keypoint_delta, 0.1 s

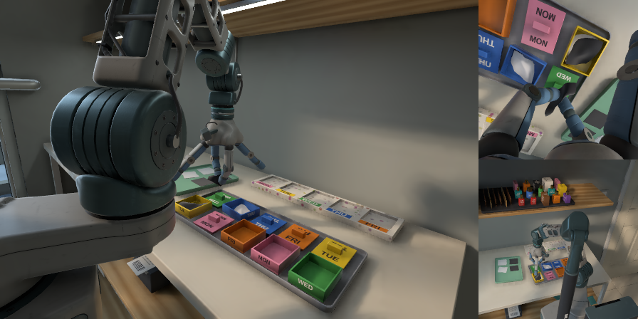R -39 241 641, 0 100 0, -45 0 89, 1, tips 0 -9 157, 126 0 136, 0 10 157, -128 0 134. Base. Camera 1102, 1 28 96, 100 -5 0

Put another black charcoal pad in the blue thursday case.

R516502483502500507499500494t500502499i500500500m500498499r500500500 B500500500
